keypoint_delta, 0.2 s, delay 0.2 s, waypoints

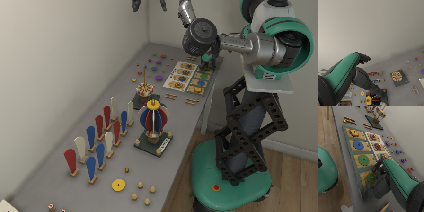R 312 964 1389, 2 100 -4, -92 1 -38, 24, tips 17 19 107, 16 74 108, 6 43 70, -10 41 61, -22 40 54. L -32 433 1072, 0 100 0, 99 0 -11, 96, tips 15 12 123, 21 -106 124, 4 -106 125, -13 -107 122, -28 -104 102. Base. Camera 975, 0 68 74, 100 0 0

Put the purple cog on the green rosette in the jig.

R500497500504501502496501498t500499500i500500500m500501503r500499505l501499503 L500500500500499501500499501 B500499500
